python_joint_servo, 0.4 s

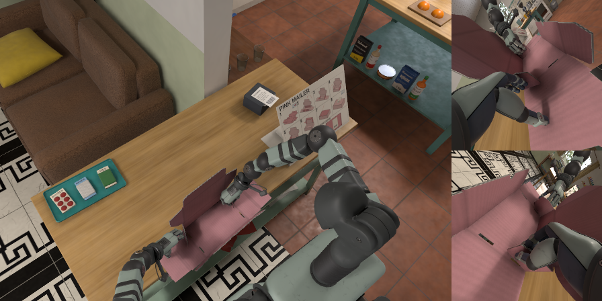R joints 94 25 40 89 5 -16 -109, 472 -68 852, 5 1 -100, 2 100 1, 0, tips 13 25 103, 17 34 102, 4 34 102, -10 38 102. L joints 71 58 71 91 17 -23 -127, 453 198 844, 5 -22 -97, -29 93 -23, 74, tips 15 4 104, 17 -82 105, 3 -83 105, -10 -84 102. Torso joints 817. Base. Camera 47 333 2120, 42 -36 -83, -59 -81 5
right.servo_j([1.649, 0.430, 0.698, 1.554, 0.094, -0.280, -1.896])
right.gripper.move(0.000)
right.move_thumb(0.013, 0.025, 0.103)
right.move_index(0.017, 0.034, 0.102)
right.move_middle(0.004, 0.034, 0.102)
right.move_ring(-0.010, 0.038, 0.102)
left.servo_j([1.235, 1.019, 1.240, 1.583, 0.290, -0.410, -2.215])
left.gripper.move(0.074)
left.move_thumb(0.015, 0.004, 0.104)
left.move_index(0.017, -0.082, 0.105)
left.move_middle(0.003, -0.083, 0.105)
left.move_ring(-0.010, -0.084, 0.102)
torso.move(0.817)
base.move(0.000, 0.000, 0.000)

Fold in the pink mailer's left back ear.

right.servo_j([1.643, 0.432, 0.697, 1.549, 0.092, -0.284, -1.896])
right.move_thumb(0.019, 0.058, 0.086)
right.move_index(0.014, 0.013, 0.087)
right.move_middle(0.006, 0.022, 0.093)
left.servo_j([1.213, 1.044, 1.247, 1.648, 0.238, -0.407, -2.230])
left.move_thumb(0.008, 0.003, 0.104)
left.move_index(0.018, -0.083, 0.106)
left.move_middle(0.003, -0.082, 0.105)
